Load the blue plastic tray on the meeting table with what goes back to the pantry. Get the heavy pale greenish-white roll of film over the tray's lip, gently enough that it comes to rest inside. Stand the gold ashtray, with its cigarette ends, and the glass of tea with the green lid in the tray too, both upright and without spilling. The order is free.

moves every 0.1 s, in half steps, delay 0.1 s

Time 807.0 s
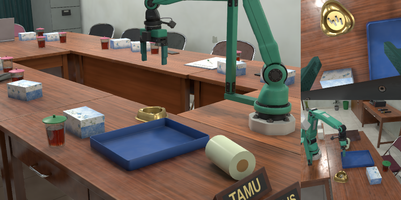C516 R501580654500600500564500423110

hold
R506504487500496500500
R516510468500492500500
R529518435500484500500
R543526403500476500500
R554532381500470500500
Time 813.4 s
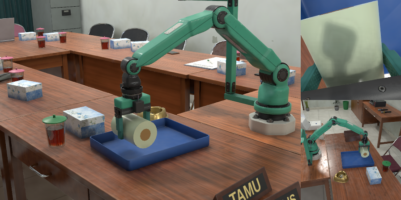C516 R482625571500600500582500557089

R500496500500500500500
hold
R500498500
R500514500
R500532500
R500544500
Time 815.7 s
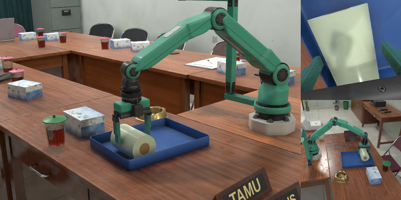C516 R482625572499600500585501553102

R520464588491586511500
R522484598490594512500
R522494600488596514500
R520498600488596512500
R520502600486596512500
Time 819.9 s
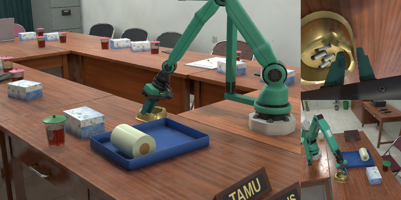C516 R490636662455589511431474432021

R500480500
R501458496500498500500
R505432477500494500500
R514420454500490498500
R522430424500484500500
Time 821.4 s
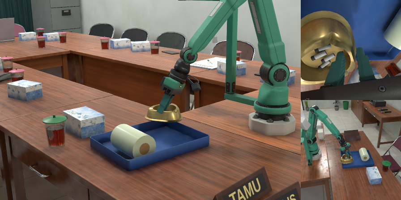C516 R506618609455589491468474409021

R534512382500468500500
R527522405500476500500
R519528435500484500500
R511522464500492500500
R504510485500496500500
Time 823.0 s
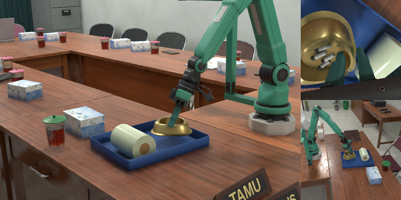C516 R513623587458589482487474404021

R499550504
R499550504
R500542502
R500530502
hold
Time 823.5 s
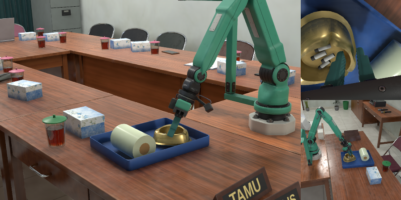C516 R513633587458589482487474404021

hold
hold
R500502502500500500515
hold
hold
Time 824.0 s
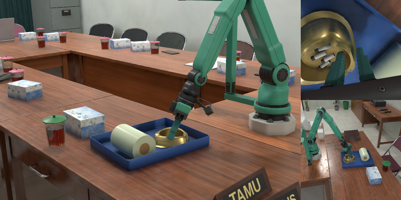C516 R513635587458589482487474404026

hold
R500496502
R509480505
R514458510498504500500
R494442515486526502500
R464436519474550502500
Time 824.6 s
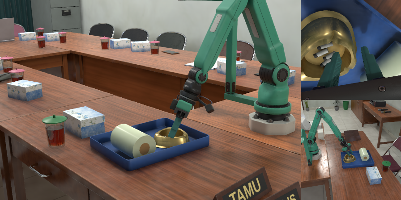C516 R514631588458589482487474404036

R434446521464568503500
R418458522458576504500
R408470521454576504500
R404474520452576505500
R400478518450574505500
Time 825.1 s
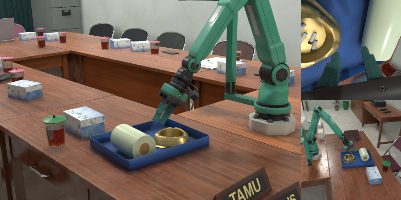C516 R501620592447583482446451432036

R400482518446572506500
R398484518444572506500
R398484518442570506500
R396484519440568506500
R396486519439566509500
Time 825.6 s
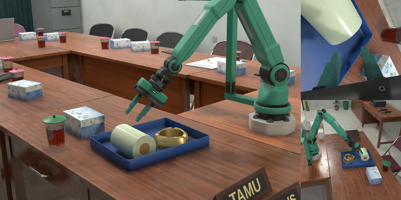C516 R477616595434574483426433496036

R393486517437564509500
R393486517435560509500
R391486517434558507500
R391488517432556508500
R389492518430554508500
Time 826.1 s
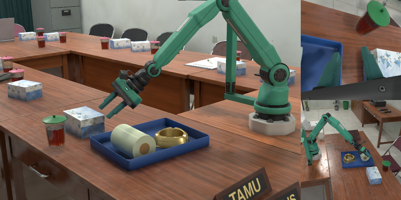C516 R453613599423562485444445562036

R391496515433550509500
R407500511445538508500
R430506508463526507500
R462506503480514503500
R484504502
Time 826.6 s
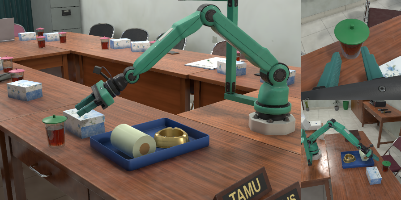C516 R429612601415551486474482595036

hold
R500502500500500502500
hold
hold
hold
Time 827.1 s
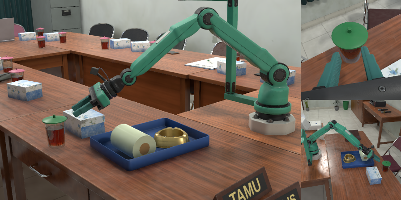C516 R428613601414550486475484596036

hold
hold
R500498498
R501498496
hold
hold
R500500500
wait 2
R492506499500500500540
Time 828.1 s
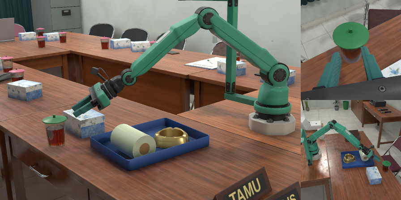C516 R429613601414550486475484595036

R486514498500500500540
R479520497500500500540
R477522497500500500540
R477522497500500500534
R475522497
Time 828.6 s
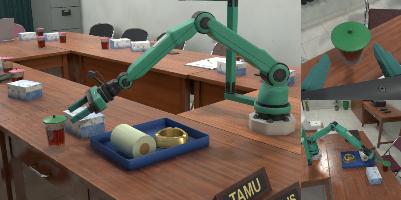C516 R425616600414550486475484596076

R471526496
R465534495
R456542492
R451546493
R451546493
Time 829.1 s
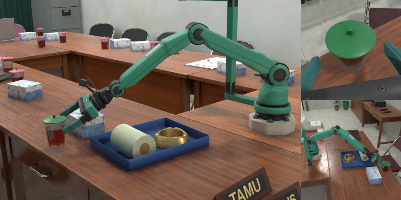C516 R417623599414550486475484595110

R457540494500500500500
R471528496
hold
hold
hold
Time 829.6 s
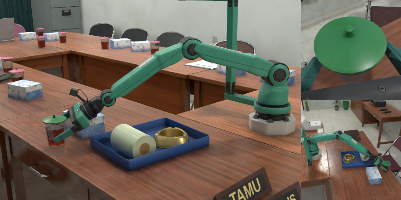C516 R410630598415550486475484595110

R500498500500500500460
R500498500500500500460
R500500500500500500460
R500500500500500500460
R502500500500500500490
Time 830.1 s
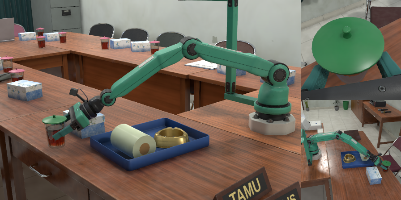C516 R410630598415550486475484596069

R500500502500500500490
R500498502500500500490
R500484500500500500490
R504466501
R525444503
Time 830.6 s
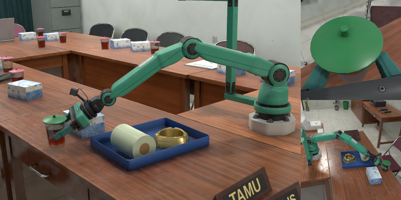C516 R410629598415550486475484596069

R549438505
R576446506
R592458505500498500500
R606470505
R614476508
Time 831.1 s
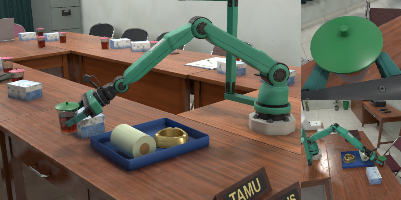C516 R424618599415550486475484595069

R622484509500498500500
R626488508
R630492508500498500500
R631492510500498500500
R631496510
